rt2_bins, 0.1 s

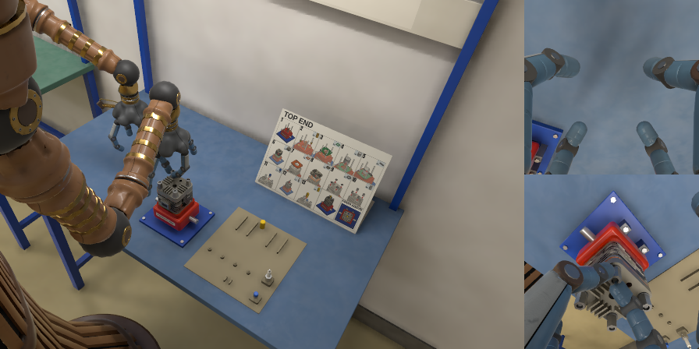R 494 125 185, 0 0 -100, 37 -93 0, 5, tips 0 -9 179, 116 0 177, -5 15 176, -115 0 177. L 499 396 115, 0 0 -100, -1 100 0, 101, tips 0 60 179, 61 0 179, 0 -60 179, -60 0 179. Base. Camera 72 -745 1108, 49 52 -69, 78 -62 9

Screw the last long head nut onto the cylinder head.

0 128 129 128 130 128 93 255 128 128 128 128 128 128 128 128 128 128 128 128 128 128 128 128 128 128 123 128 128 128 128 128 128 128 128 128 128 128 128 128 128 128
